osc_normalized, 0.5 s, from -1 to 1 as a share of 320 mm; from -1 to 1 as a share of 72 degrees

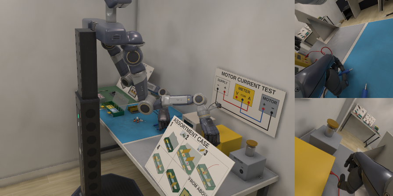R 393 -551 106, 4 0 -100, -6 -100 0, 13, tips 17 27 106, 17 67 107, 7 44 74, -10 40 66, -21 39 60. L 303 -165 9, -1 1 -100, 43 90 0, 1, tips 18 -35 106, 19 -55 108, 6 -46 62, -10 -44 55, -22 -43 50. Base. Camera -425 -1477 811, 40 84 -36, 91 -42 4

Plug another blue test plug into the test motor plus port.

[0.000, 0.000, 0.000, 0.000, 0.000, 0.000, 0.72, 0.000, 0.000, 0.000, 0.000, 0.000, 0.000, 0.000, 0.000, 0.000, 0.000, 0.000, 0.000, 0.000, 0.000, 0.000, 0.001, -0.001, -0.036, -0.004, -0.003, 0.000, 1.00, 0.000, 0.000, 0.000, 0.003, 0.000, 0.001, 0.000, 0.000, 0.000, 0.000, 0.000, 0.000, 0.000, 0.000, 0.000, 0.000, 0.000, 0.000]
